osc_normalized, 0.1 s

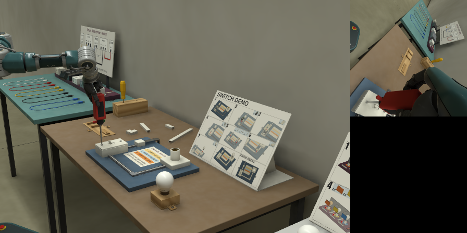R 114 -629 232, 23 -24 -94, 59 81 -6, 36, tips 19 17 124, 23 67 126, 5 68 125, -10 43 56, -22 42 50. Base. Camera -1173 -1685 688, 84 45 -31, 47 -88 -1

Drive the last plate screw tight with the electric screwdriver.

[0.008, 0.000, -0.017, 0.000, 0.000, 0.000, 0.58, 0.000, 0.000, 0.000, 0.000, 0.000, 0.000, 0.000, 0.000, 0.000, 0.000, 0.000, 0.000, 0.000, 0.000, 0.000, 0.000, 0.000, 0.000]
